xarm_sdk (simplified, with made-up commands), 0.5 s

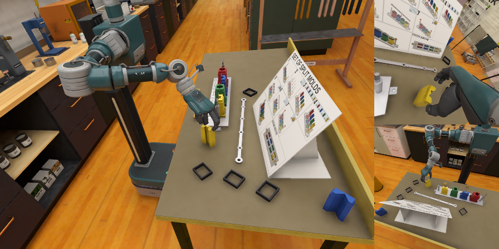R 526 -389 962, 0 0 -100, 86 -51 0, 63, tips 15 8 125, 24 85 125, 6 86 126, -10 40 66, -21 39 60. Base. Camera 674 -1013 1481, -27 73 -62, 96 23 -14
arm.set_servo_cartesian([526.0, -388.7, 962.5, -179.9, 0.1, 59.6])
arm.set_gripper_position(555)
arm.move_thumb(15.0, 8.0, 124.6)
arm.move_index(23.7, 85.4, 125.4)
arm.move_middle(6.5, 85.8, 125.5)
arm.move_ring(-9.9, 40.5, 65.8)
arm.move_little(-21.1, 38.8, 59.8)
base.move(0.0, 0.0, 0.0)

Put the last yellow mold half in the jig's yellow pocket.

arm.set_servo_cartesian([526.2, -388.1, 934.9, -179.9, 0.1, 59.7])
arm.set_gripper_position(553)
arm.move_thumb(15.0, 8.2, 124.6)
arm.move_index(23.7, 85.5, 125.4)
arm.move_middle(6.4, 86.4, 125.5)
arm.move_ring(-10.0, 40.3, 65.1)
arm.move_little(-20.9, 38.7, 59.9)
base.move(0.0, -0.1, 0.0)
